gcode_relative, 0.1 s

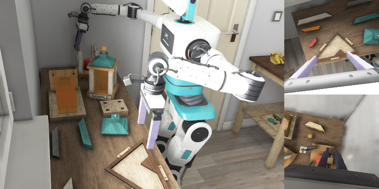R 583 -516 170, 25 4 -97, 13 -99 0, 23. L 344 499 235, 6 0 -100, 2 -100 0, 128. Base. Camera 553 1229 816, -21 -84 -49, -98 20 8

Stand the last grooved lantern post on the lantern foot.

T1 G91 G1 X-0.1 Y-0.3 Z-3.7 A0.0 B0.0 C0.0 S0.3
